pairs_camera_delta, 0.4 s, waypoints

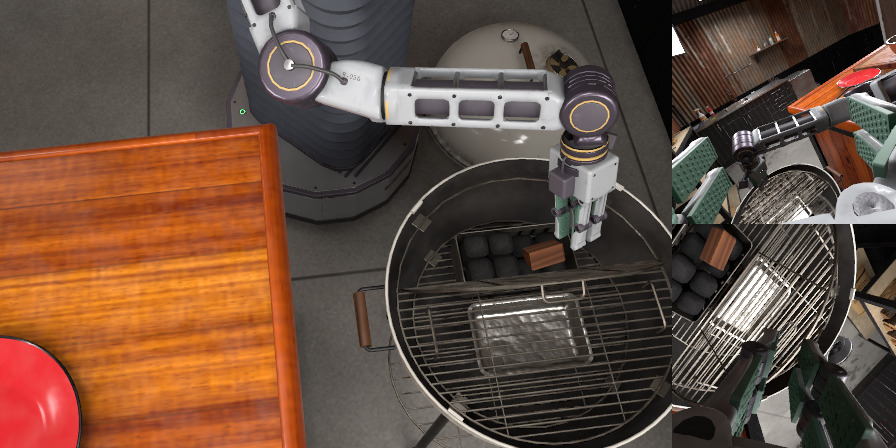R 377 7 1031, 18 74 65, 47 51 -72, 22. L 258 -531 905, -33 89 -32, -93 -24 29, 112. Camera 1927, -1 -41 -91

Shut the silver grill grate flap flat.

R: position x=+0 y=+78 z=-5 rotation rx=+3.2 ry=+15.5 rz=+12.3 | L: position x=+0 y=+0 z=+0 rotation rx=-0.1 ry=+0.0 rz=+0.0
